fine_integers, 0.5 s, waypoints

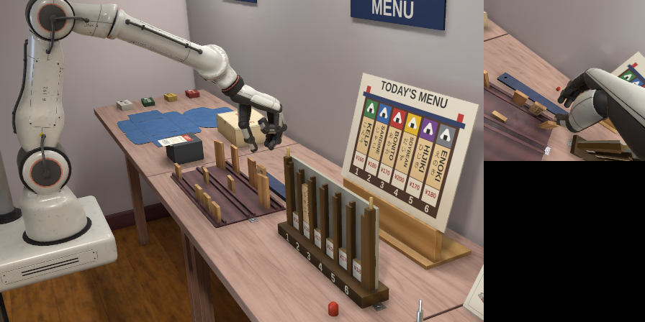R 653 21 186, 0 -1 -100, 100 0 0, 27, tips 21 43 177, 34 91 178, 9 91 178, -14 57 94, -31 55 84. Base. Camera 25 -1405 732, 34 87 -36, 92 -39 -8
65304,2115,18612,22114,22211,-86,2657,2130,4279,17712,3388,9058,17813,917,9073,17835,-1378,5697,9396,-3055,5546,8449,0,0,0

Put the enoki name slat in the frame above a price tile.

65399,5496,15405,22141,22243,12,2681,2139,4266,17715,3387,9115,17815,919,9067,17838,-1381,5703,9400,-3046,5543,8481,-2,-6,1
